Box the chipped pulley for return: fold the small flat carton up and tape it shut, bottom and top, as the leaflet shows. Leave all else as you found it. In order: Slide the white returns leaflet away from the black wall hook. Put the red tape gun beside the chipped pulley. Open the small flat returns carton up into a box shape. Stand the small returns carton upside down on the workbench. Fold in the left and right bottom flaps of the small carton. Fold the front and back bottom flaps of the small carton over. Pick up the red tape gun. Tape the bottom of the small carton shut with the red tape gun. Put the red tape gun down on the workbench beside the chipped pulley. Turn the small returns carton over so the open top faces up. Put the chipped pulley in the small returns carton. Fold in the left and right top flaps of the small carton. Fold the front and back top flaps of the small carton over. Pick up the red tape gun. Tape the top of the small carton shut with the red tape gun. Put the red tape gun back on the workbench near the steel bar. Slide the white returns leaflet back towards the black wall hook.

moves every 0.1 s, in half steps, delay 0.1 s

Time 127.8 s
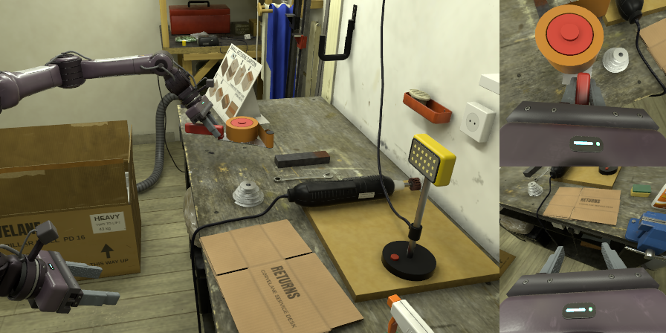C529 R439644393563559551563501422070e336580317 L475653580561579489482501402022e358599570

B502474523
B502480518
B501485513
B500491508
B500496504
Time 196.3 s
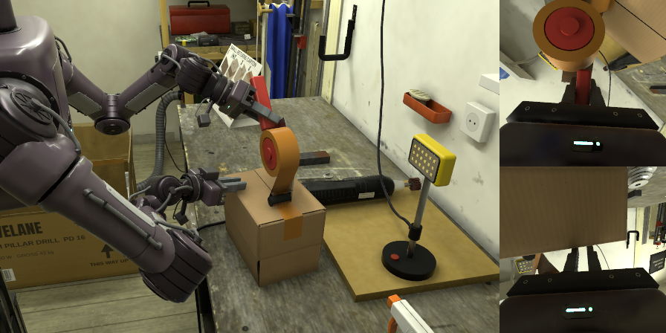C529 R497643485579524556443498582015e471616378 L516602488587549495470561573022e403614527

L465520586488498495500
L465520586488498495500
L464524584486500495500
L464526584486498495500
L466528583484498494500
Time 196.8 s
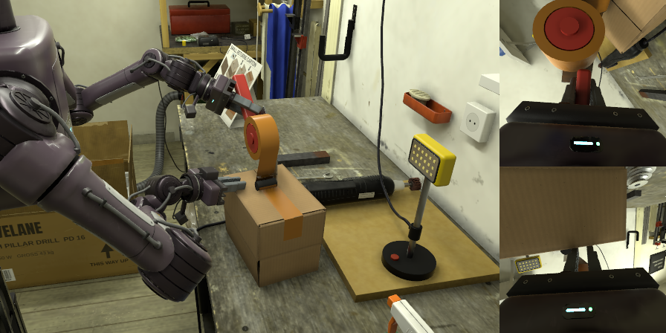C529 R497643485579524556443498582015e471616378 L506607512590541487476575562022e376611534

L468530581484498494500
L470532574484498494500
L473536569482498494500
L474540565480498493500
L476542558477498492500
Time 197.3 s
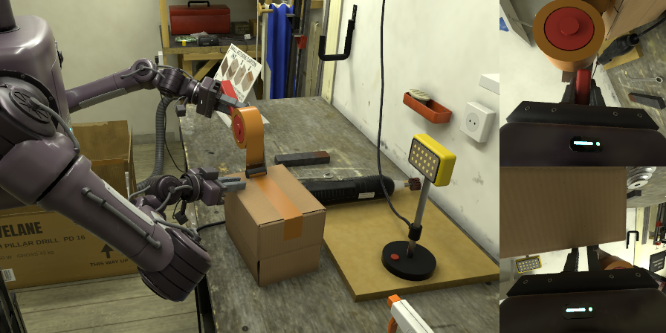C529 R497643485579524556443498582015e471616378 L496615535594527479483589542022e360613528

L475544556475500492500
L477542554477500492500
L485540537484498494500
L494536516491498496500
L502524491496500501500
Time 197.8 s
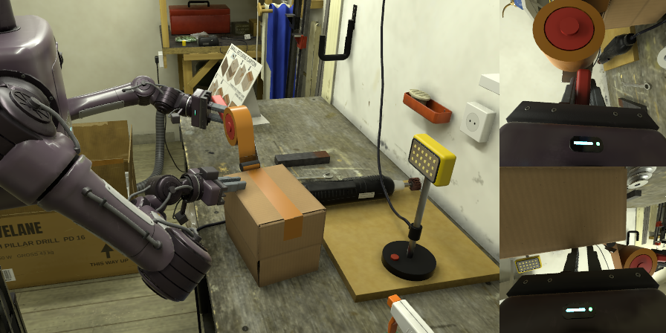C529 R497643485579524556443498582015e471616378 L491625548596513475492597521022e360615524

L506514476
L507516473
L505524480
L503528487
L501528487510502506500
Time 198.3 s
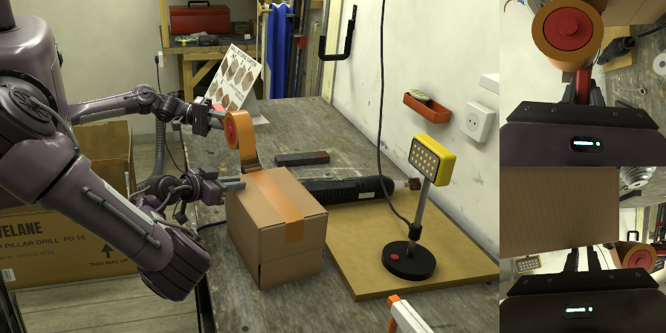C529 R496643485579524556443498582015e471616377 L492630547596510475494598516022e361618522

L502528483515502509500
L503524479517504510500
L505504474522504513500
L509470481525500510500
L506460476528500511500e492476525
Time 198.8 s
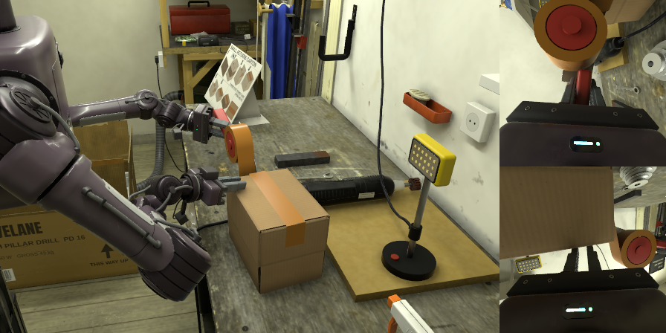C529 R497643485579524556443498582015e471616377 L493635544595517476489596526022e361617523

L507452471530502513500
L510450466532502512500
L511454464530500513500
L514458459530500513500
L517460456530502511500
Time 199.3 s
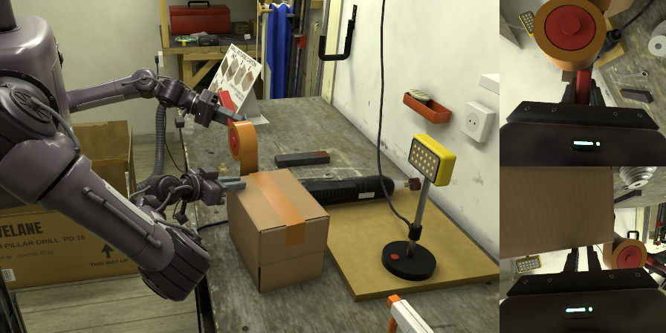C529 R497643485579524556443498582015e471616378 L495624537592536484478582553022e360611530

L515466457528502511500
L513470462523500510500
L506480476514500505500
L501490489
hold
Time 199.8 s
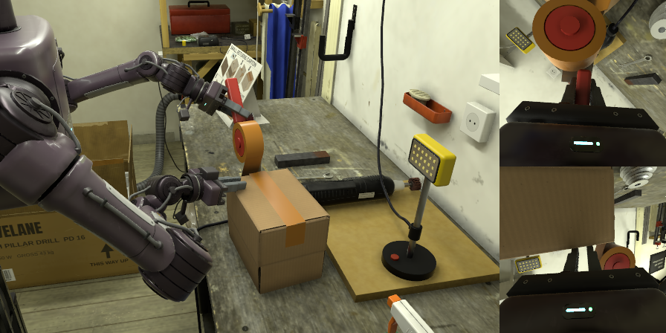C529 R497643485579524556443498582015e471616378 L500616528588548494470563572022e367606537

hold
L497498497
hold
L502502506491502496500
R499510496 L507512525480508493500
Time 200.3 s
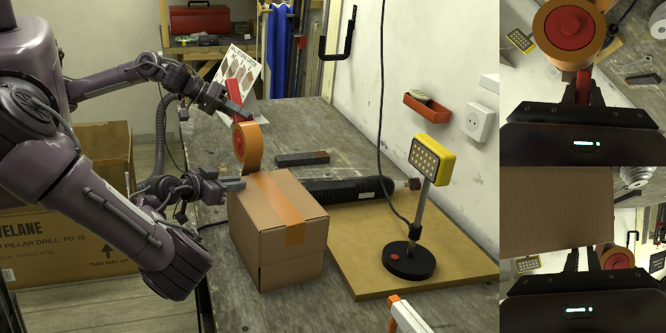C529 R497643485579524556443498582015e471616378 L500616528588547493471564571022e366606536

L503522536472510489500
R497512497 L496528538467504486500
R497514495 L490534534465500486500
L489536528466498488500
L490536523468498488500
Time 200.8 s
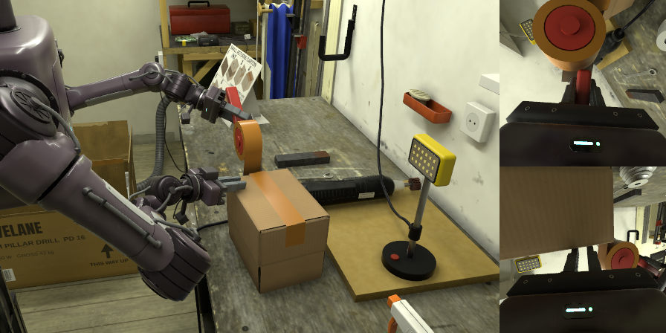C529 R497643485580523556443498582015e471616378 L499624538591533477482584552022e364612530

R500514494 L492538517468498488500
L495532505473500491500
L500520494480502495500
L504508484487502497500
hold
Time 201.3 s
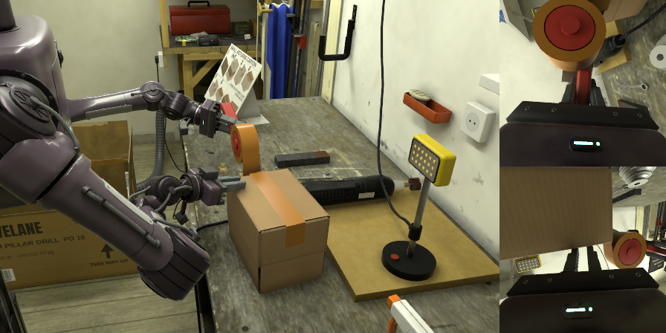C529 R497643485580523556443498582015e471616378 L497633543594522473488593534022e365615527

L502496485493502498500
hold
hold
L504500482
L506502476496502499500
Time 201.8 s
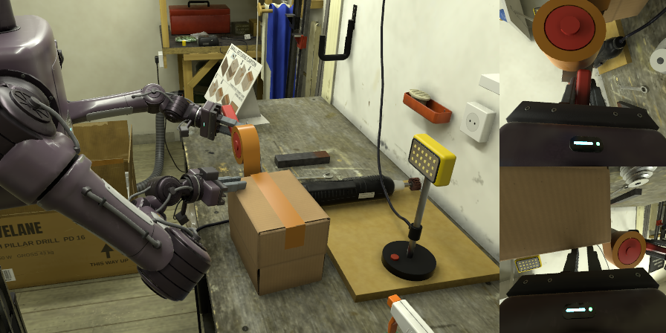C529 R497643485580523556443498582015e471616378 L498633542594521473489594533022e365616526

L507490471502500501500
L509472471512500505500
L510460466519502508500
L511456462523502508500
L512456458525502508500
